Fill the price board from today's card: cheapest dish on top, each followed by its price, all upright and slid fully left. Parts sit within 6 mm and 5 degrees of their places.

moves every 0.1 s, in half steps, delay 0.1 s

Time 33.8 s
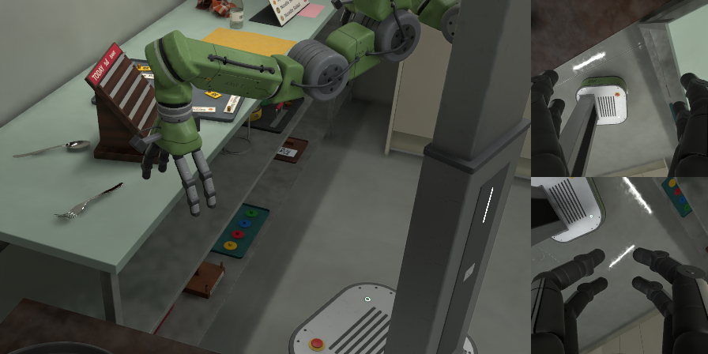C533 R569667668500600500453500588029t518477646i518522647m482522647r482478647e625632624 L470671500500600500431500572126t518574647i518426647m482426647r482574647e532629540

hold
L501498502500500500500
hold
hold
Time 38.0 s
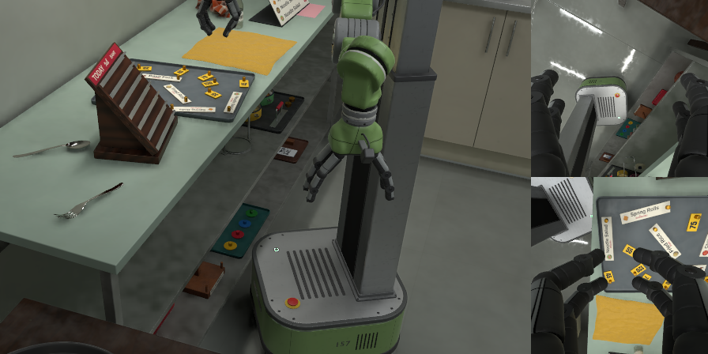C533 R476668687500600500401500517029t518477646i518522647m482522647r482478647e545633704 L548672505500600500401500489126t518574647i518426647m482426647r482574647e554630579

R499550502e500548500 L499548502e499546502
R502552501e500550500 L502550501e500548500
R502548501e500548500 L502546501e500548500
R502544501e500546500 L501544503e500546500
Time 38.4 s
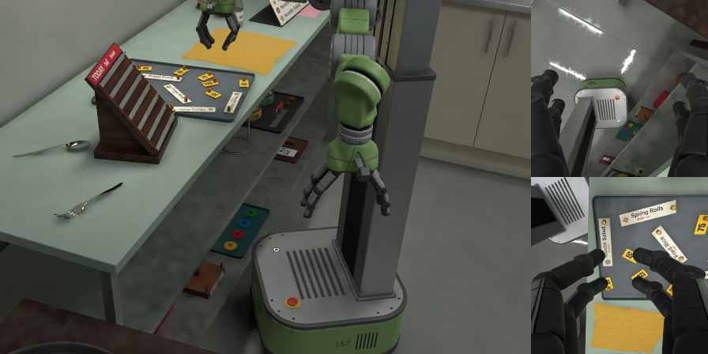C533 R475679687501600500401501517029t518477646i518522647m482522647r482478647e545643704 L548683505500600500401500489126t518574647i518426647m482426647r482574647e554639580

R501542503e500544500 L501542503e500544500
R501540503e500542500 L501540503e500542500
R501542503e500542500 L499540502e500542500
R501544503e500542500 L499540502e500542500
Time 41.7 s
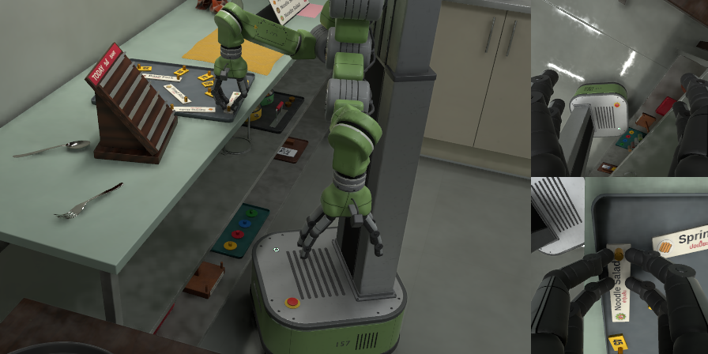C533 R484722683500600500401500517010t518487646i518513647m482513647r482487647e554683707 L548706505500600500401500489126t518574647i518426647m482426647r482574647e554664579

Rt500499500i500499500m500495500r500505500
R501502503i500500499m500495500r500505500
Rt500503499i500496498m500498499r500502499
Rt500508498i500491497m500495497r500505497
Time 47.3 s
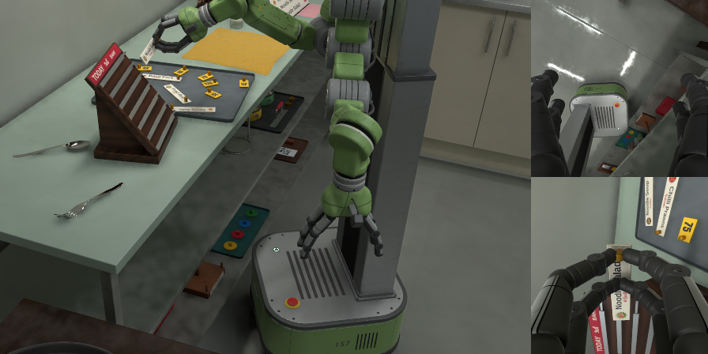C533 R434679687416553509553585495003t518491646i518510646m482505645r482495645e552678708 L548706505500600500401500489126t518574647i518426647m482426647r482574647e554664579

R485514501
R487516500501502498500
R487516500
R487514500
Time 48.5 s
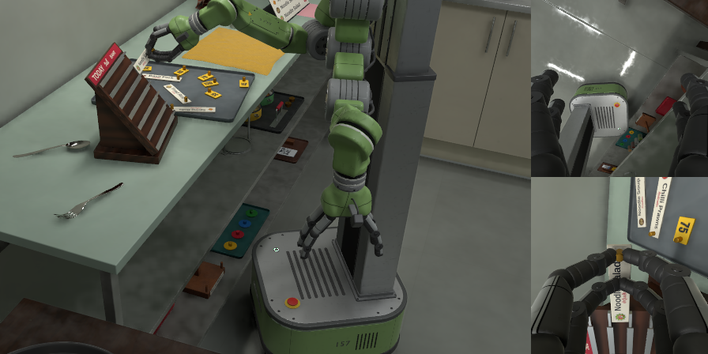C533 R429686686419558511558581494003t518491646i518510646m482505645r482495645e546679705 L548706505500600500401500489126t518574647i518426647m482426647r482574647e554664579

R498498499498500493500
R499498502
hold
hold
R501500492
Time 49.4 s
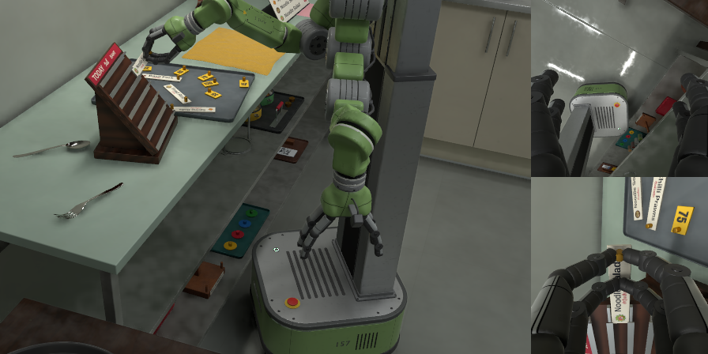C533 R428686681422562509561579493003t518491646i518510646m482505645r482495645e541679704 L548706505500600500401500489126t518574647i518426647m482426647r482574647e554664579

R492500420
R490500406
R490498402
R492498401
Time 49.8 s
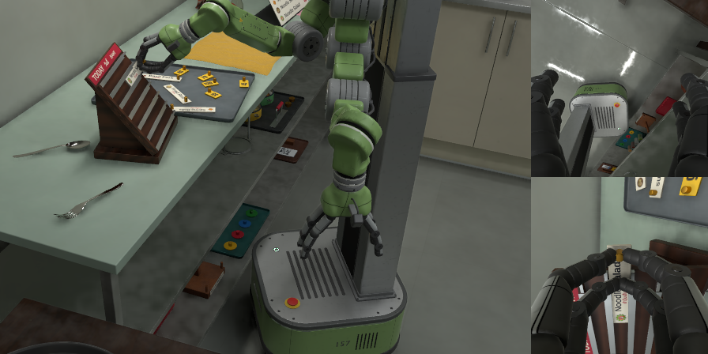C533 R426686664421561508561579494003t518491646i518510646m482505645r482495645e533679699 L548706505500600500401500489126t518574647i518426647m482426647r482574647e554664579

R492500407
R494500422
R494498439
R499498464t500520489i500471483m500476485r500524485
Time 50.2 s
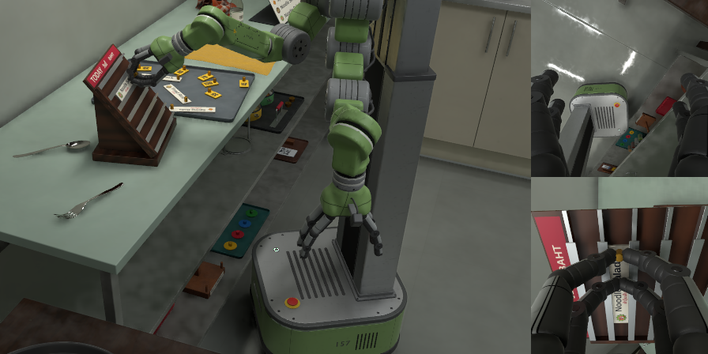C533 R424686644421561509561579494003t518491646i518510646m482505645r482495645e524677689 L548706505500600500401500489126t518574647i518426647m482426647r482574647e554664579

R500500485
R501500498
hold
hold
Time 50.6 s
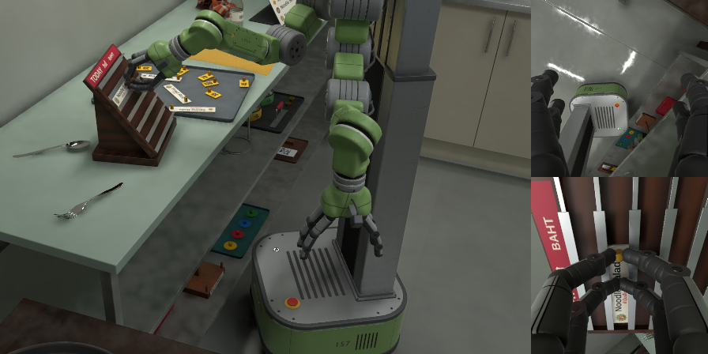C533 R423686639421561508561579494003t518490646i518510646m482505645r482495645e522676686 L548706505500600500401500489126t518574647i518426647m482426647r482574647e554664579

hold
R501498503
R502498501501500498500
R501498496
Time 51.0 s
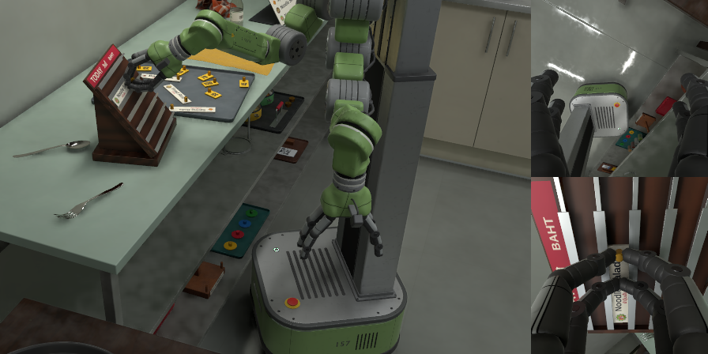C533 R423686639422561508561579494003t518490646i518510646m482505645r482495645e522676686 L548706505500600500401500489126t518574647i518426647m482426647r482574647e554664579

R501498492
R501498490
R501498490
R500498494
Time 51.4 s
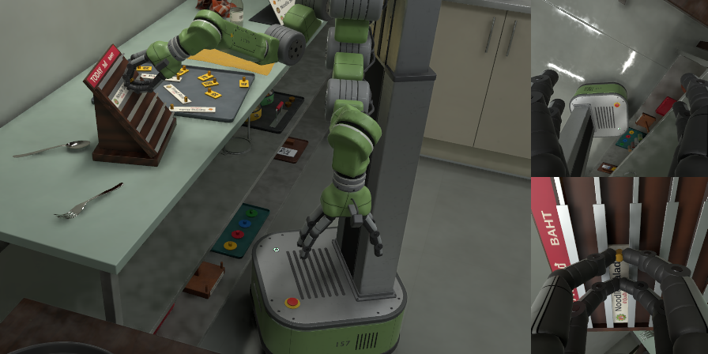C533 R423686637422562508562578494003t518490646i518510646m482505645r482495645e521676684 L548706505500600500401500489126t518574647i518426647m482426647r482574647e554664579

hold
hold
hold
hold
hold
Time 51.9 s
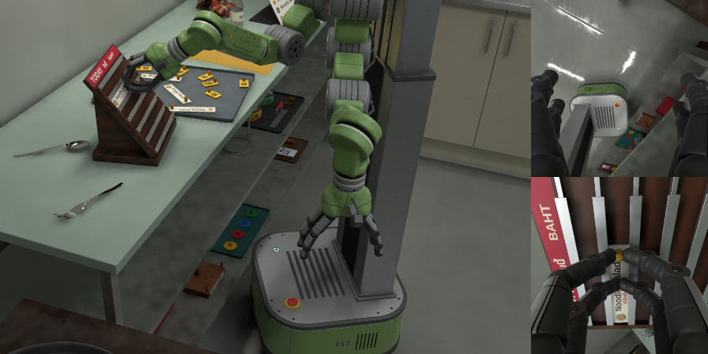C533 R423686636422562508562578494003t518491646i518510646m482505645r482495645e520676684 L548706505500600500401500489126t518574647i518426647m482426647r482574647e554664579

hold
R503496503
hold
R501498503t500521488i500469482m500474484r500526484
Rt500522488i500468481m500473483r500527483
Rt500517491i500475487m500479488r500521488
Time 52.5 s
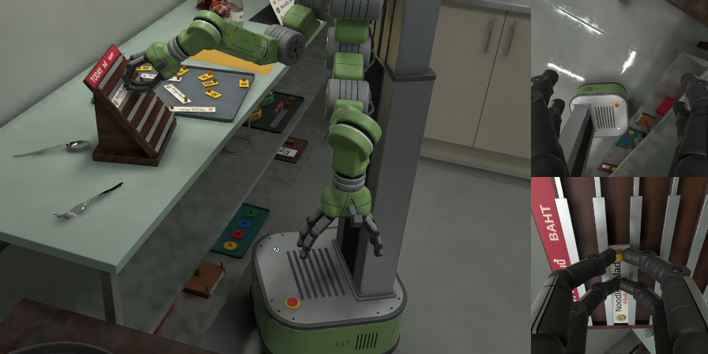C533 R423686636422562508562578494003t518491646i518510646m482505645r482495645e520676684 L548706505500600500401500489126t518574647i518426647m482426647r482574647e554664579

R503496503t500506498i500491497m500492497r500508497
Rt500499500i500501500m500501500r500499500
R504496501t500499500m500501500r500499500
R506496502t500498499i500501499m500501499r500499499
R508494502t500498499i500501499m500502499r500498499
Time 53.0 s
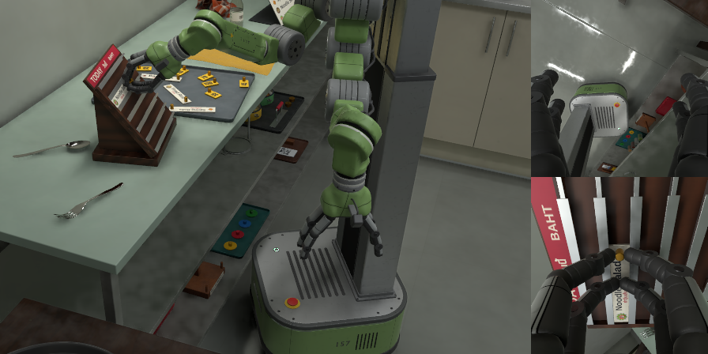C533 R424685636422562508562578494008t518488647i518513647m482507646r482493646e520675684 L548706505500600500401500489126t518574647i518426647m482426647r482574647e554664579

R512490502t500494500i500505500m500506500r500494500
R520488504499500497500t500489500i500510500m500513501r500487501
R530486512496502494500t500491500m500513501r500487501
R543482531492504487500t500495500m500509501r500491501
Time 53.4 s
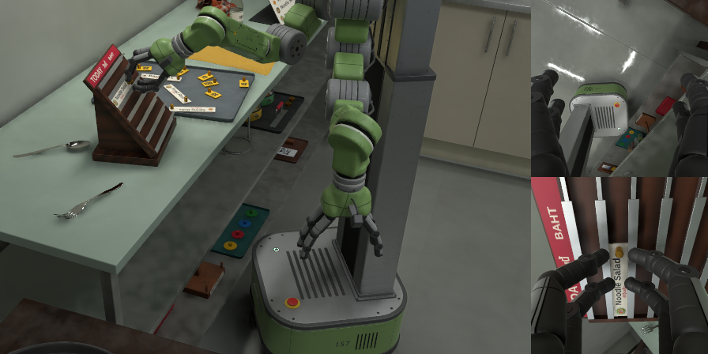C533 R428683637423564508563577492026t518479646i518520647m482518646r482482646e522675685 L548706505500600500401500489126t518574647i518426647m482426647r482574647e554664579

R554484555488506479500
R543496581488508473500
R525510598488510471500m500501500r500499500
R509520604488510471500
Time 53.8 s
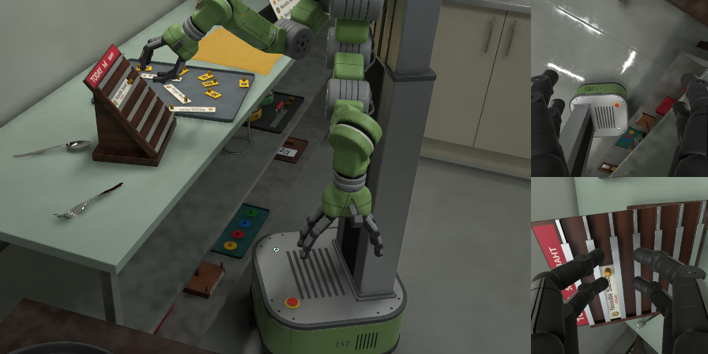C533 R436682650434575505574566484029t518477646i518523647m482522646r482478646e526674691 L548706505500600500401500489126t518574647i518426647m482426647r482574647e554664579

R500526603490512472500
R497530602492512472500
R494532603492512474500
R492534603493512475500
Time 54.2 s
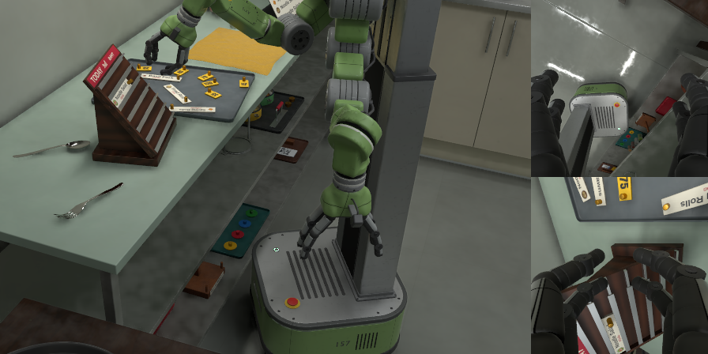C533 R437688671451587503584548473029t518477646i518523647m482522646r482478646e527673697 L548706505500600500401500489126t518574647i518426647m482426647r482574647e554664579

R493534601493512475500
R495534601495512477500
R497534600495512477500
R502534599497512478500
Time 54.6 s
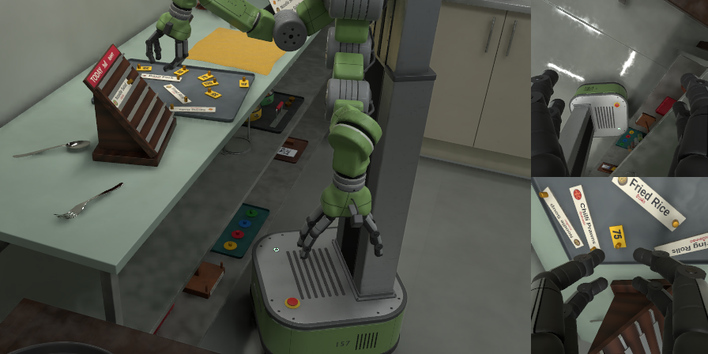C533 R436696693468595502588530463029t518477646i518523647m482522646r482478646e524671700 L548706505500600500401500489126t518574647i518426647m482426647r482574647e554664579

R504534600496512480500
R508534599498512480500
R510532598497512482500
R514532599499512483500
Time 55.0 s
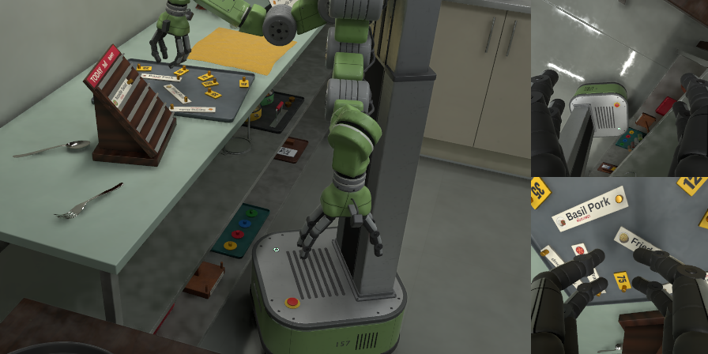C533 R437704715484599500588514455029t518477646i518523647m482522646r482478646e519669704 L548706505500600500401500489126t518574647i518426647m482426647r482574647e554664579

R516532600499510483500
R516530593500510485500
R515528585500510487500
R511520562501508490500
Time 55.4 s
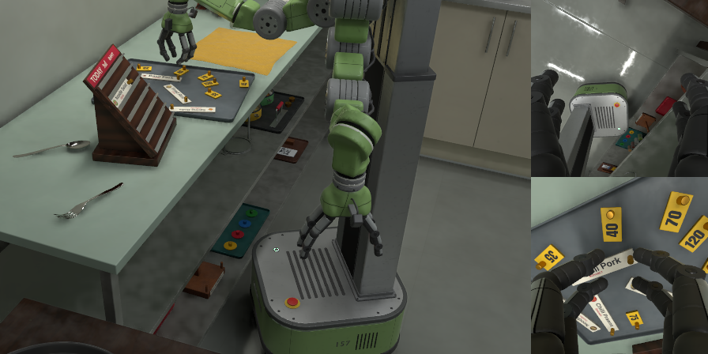C533 R440711736496600499585503448029t518477646i518523647m482522646r482478646e513667710 L548706505500600500401500489126t518574647i518426647m482426647r482574647e554664579

R508510540502504494500
R505504518
hold
hold
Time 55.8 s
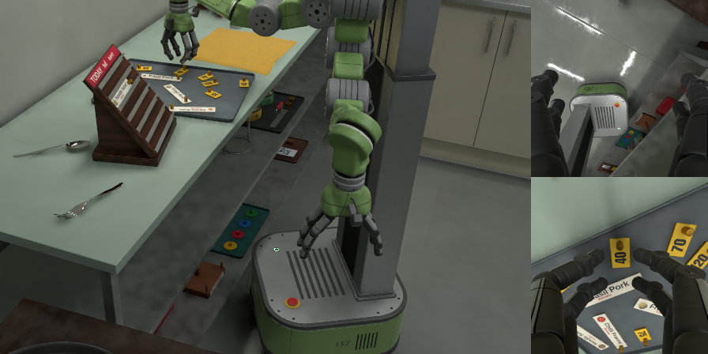C533 R442713743500600499584500445029t518477646i518523647m482522646r482478646e511666713 L548706505500600500401500489126t518574647i518426647m482426647r482574647e554664579

hold
Re500484500
hold
R502504501t500505500i500495500m500496500r500504500
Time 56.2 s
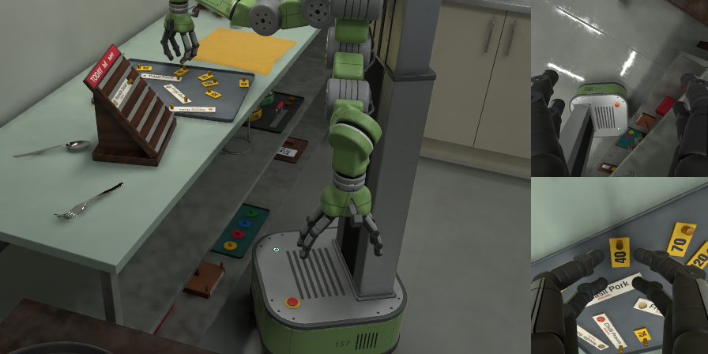C533 R441713743500600500584500446029t518477646i518523647m482522646r482478646e511666713 L548706505500600500401500489126t518574647i518426647m482426647r482574647e554664579

R500516500500498500500
R500528500500496500500t500505500i500495500m500496500r500504500
R500532500500496500500t500505500i500495500m500496500r500504500
R501530498500496500500t500505500i500495500m500496500r500504500
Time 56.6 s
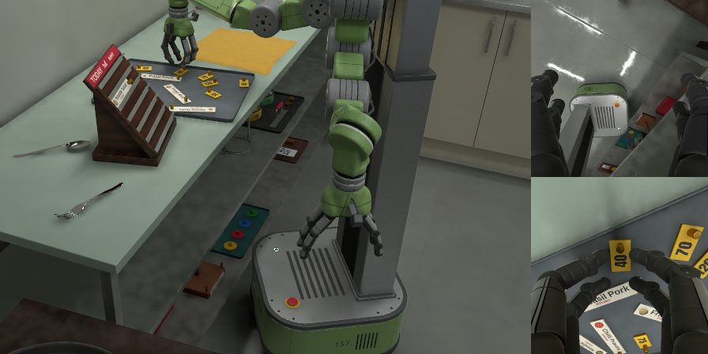C533 R441718743500600500585499447019t518483646i518518647m482518646r482482646e511667713 L548706505500600500401500489126t518574647i518426647m482426647r482574647e554664579

R501522498t500505500i500495500m500496500r500504500
R502512501t500505500i500495500m500496500r500504500
Rt500505500i500495500m500496500r500504500
R501500503t500499500i500497500m500496500r500504500
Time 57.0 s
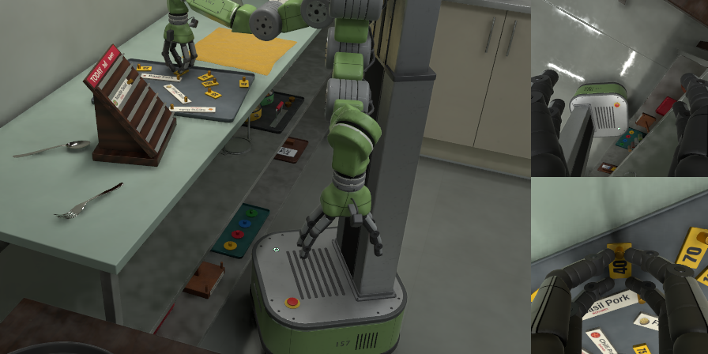C533 R441722742500600500586499448008t518489647i518513647m482514646r482486646e511669713 L548706505500600500401500489126t518574647i518426647m482426647r482574647e554664579

Rt500499499i500500499m500496500r500504500
Rm500496500r500504500
R502500501m500496500r500505500
Rt500499500m500495500r500505500 L502498501
